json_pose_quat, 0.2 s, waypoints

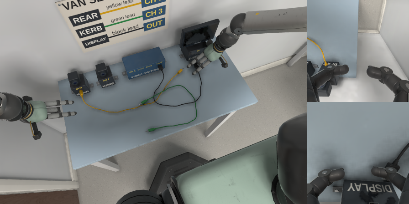R 611 -265 3, 24 11 -97, -27 96 4, 44, tips 0 -31 129, 23 101 131, 0 30 131, -23 101 130. L 520 502 143, 25 -1 -97, 5 100 0, 29, tips 0 24 129, 23 -102 130, 0 -23 131, -23 -102 129. Base. Camera 138 181 824, 39 -12 -91, -35 -94 -3
{"right": {"position": [0.611, -0.265, 0.003], "rotation": [0.126, -0.134, 0.982, 0.038], "gripper": 0.044, "thumb": [0.000, -0.031, 0.129], "index": [0.023, 0.101, 0.131], "middle": [0.000, 0.030, 0.131], "ring": [-0.023, 0.101, 0.130]}, "left": {"position": [0.520, 0.502, 0.143], "rotation": [0.124, 0.024, 0.992, -0.002], "gripper": 0.029, "thumb": [0.000, 0.024, 0.129], "index": [0.023, -0.102, 0.130], "middle": [0.000, -0.023, 0.131], "ring": [-0.023, -0.102, 0.129]}, "base": [0.000, 0.000, 0.000]}

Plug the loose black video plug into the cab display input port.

{"right": {"position": [0.610, -0.262, 0.016], "gripper": 0.041, "thumb": [0.000, -0.029, 0.128], "index": [0.023, 0.103, 0.129], "middle": [0.000, 0.028, 0.130], "ring": [-0.023, 0.103, 0.129]}}
